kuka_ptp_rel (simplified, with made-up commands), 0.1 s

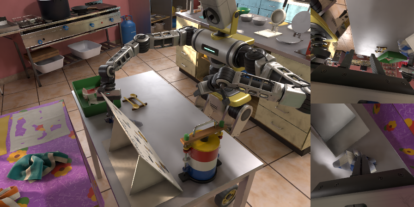R joints 91 17 -104 47 -68 63 -35, 634 -104 91, 17 30 -94, 87 -49 0, 2. L joints 68 78 -61 134 125 -67 -49, 279 140 207, -13 -70 -71, 98 -18 0, 48. Torso joints 426. Base. Camera 920 800 757, -43 -71 -56, -84 53 -4

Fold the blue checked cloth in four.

R: PTP_REL {A1 1.24, A2 0.81, A3 0.05, A4 1.48, A5 -0.11, A6 0.91, A7 0.65}
R: GRIP(0.8)
